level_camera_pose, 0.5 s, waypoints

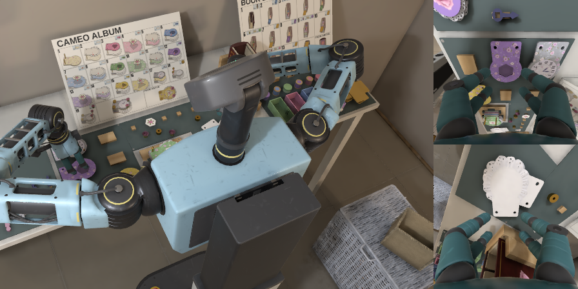R 184 1132 968, 5 99 9, -89 0 45, 47, tips 19 -32 131, 19 32 131, -19 32 131, -19 -32 131. L -283 1136 741, 19 98 9, -46 0 89, 48, tips 19 32 131, 19 -32 131, -19 -32 131, -19 32 131. Base. Camera 1204, 10 80 59, 99 -12 0
R546783492505599509411500545047t500500500i500500500m500500500r500500500 L429784435519598509454500589048t500500500i500500500m500500500r500500500 B500500500

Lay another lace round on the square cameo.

R547793493505599509412500548048 L429794435519598509454500589049m500500499
